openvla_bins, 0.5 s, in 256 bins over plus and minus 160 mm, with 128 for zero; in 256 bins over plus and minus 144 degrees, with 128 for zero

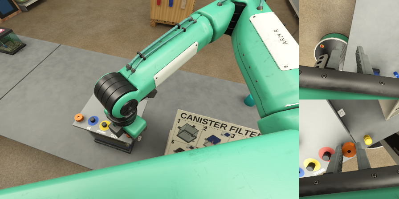R -65 109 455, 0 57 82, 78 51 -35, 25. L -559 35 360, 0 57 82, 30 -78 55, 28. Base. Camera 635, 0 -56 -83

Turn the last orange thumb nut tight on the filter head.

128 128 128 128 119 115 81 128 128 128 128 128 128 65 128 128 128
